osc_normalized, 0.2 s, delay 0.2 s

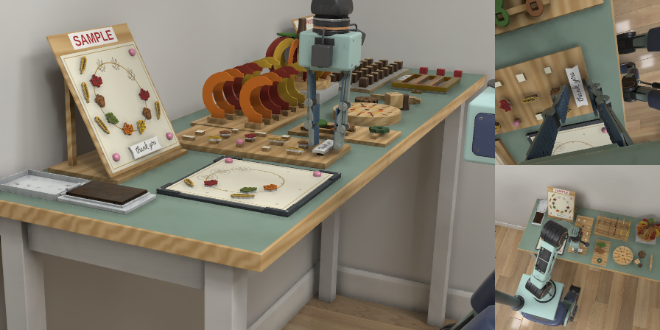R 394 -108 43, 0 0 -100, -100 -2 0, 33. Base. Camera -104 1221 401, 42 -86 -28, -90 -45 2

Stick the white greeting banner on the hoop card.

[-0.001, 0.000, -0.005, -0.014, 0.003, 0.001, 0.73, 0.000, 0.000, 0.000]
